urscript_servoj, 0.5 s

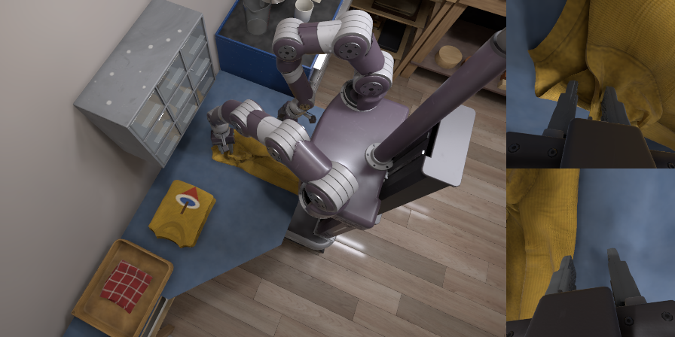R joints -11 40 55 111 -4 -47 -5, 298 -130 871, 32 12 -94, 33 -94 0, 41. L joints -22 81 21 45 -7 44 -35, 474 45 798, -16 15 -98, -88 -48 7, 32. Torso joints 845. Base. Camera 164 445 1957, 13 -30 -94, -91 -41 0
servoj([-0.2001, 0.7012, 0.9675, 1.9370, -0.0658, -0.8150, -0.0833]) # right
rq_move(144) # right
servoj([-0.3762, 1.4178, 0.3590, 0.7934, -0.1177, 0.7764, -0.6110]) # left
rq_move(169) # left
set_torso([0.845])
set_base([0.000, 0.000, 0.0000])

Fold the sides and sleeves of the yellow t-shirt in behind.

servoj([-0.2003, 0.7112, 0.9784, 1.9163, -0.0655, -0.8149, -0.0833]) # right
servoj([-0.3357, 1.1592, 0.5080, 1.0397, -0.0917, 0.5091, -0.5624]) # left
rq_move(158) # left
set_torso([0.849])
set_base([0.000, 0.000, 0.0001])
